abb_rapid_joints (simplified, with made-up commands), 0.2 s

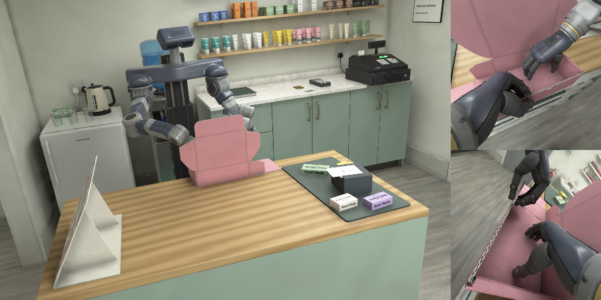R joints 8 79 -78 39 107 -68 -63, 614 16 877, 0 2 -100, 7 100 2, 84, tips 15 -3 125, 21 96 126, 4 96 125, -12 96 122, -28 97 106. L joints 35 38 -40 96 50 -84 29, 532 111 913, -13 -57 -81, -99 9 10, 3, tips 20 -37 123, 23 -56 125, 4 -55 124, -12 -55 121, -27 -53 109. Torso joints 528. Base. Camera 2095 -266 1555, -91 22 -35, 26 96 -8
T_ROB_R: MoveAbsJ [8.0,78.6,-77.9,39.2,106.8,-68.4,-62.9], v10, fine, tool0;
T_ROB_R: g_MoveTo 84.2;
T_ROB_R: Set_thumb [14.6,-3.2,124.6];
T_ROB_R: Set_index [20.9,96.2,125.7];
T_ROB_R: Set_middle [3.6,95.8,125.5];
T_ROB_R: Set_ring [-12.5,96.4,121.7];
T_ROB_R: Set_little [-27.9,96.9,106.2];
T_ROB_L: MoveAbsJ [35.1,38.1,-39.6,96.3,49.8,-83.7,28.8], v10, fine, tool0;
T_ROB_L: g_MoveTo 3.1;
T_ROB_L: Set_thumb [19.8,-37.4,123.0];
T_ROB_L: Set_index [23.3,-55.7,125.0];
T_ROB_L: Set_middle [3.8,-55.3,124.1];
T_ROB_L: Set_ring [-12.4,-54.7,121.3];
T_ROB_L: Set_little [-27.4,-53.2,109.1];
Set_torso [528.3];
Set_base [0.0,0.0,0.0];

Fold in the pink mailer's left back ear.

T_ROB_R: MoveAbsJ [7.2,77.4,-77.8,37.4,106.3,-68.0,-64.5], v40, fine, tool0;
T_ROB_R: g_MoveTo 82.9;
T_ROB_R: Set_thumb [14.6,-0.9,125.1];
T_ROB_R: Set_index [20.9,96.5,125.8];
T_ROB_R: Set_middle [3.6,96.1,125.7];
T_ROB_R: Set_ring [-12.5,97.2,121.9];
T_ROB_R: Set_little [-27.9,97.2,106.3];
T_ROB_L: MoveAbsJ [34.8,38.3,-39.5,95.7,49.8,-83.4,28.7], v20, fine, tool0;
T_ROB_L: g_MoveTo 15.4;
T_ROB_L: Set_thumb [17.8,-30.9,123.6];
T_ROB_L: Set_index [23.4,-63.2,125.0];
T_ROB_L: Set_middle [3.9,-62.9,124.6];
T_ROB_L: Set_ring [-12.4,-63.9,121.2];
T_ROB_L: Set_little [-27.4,-62.3,109.1];
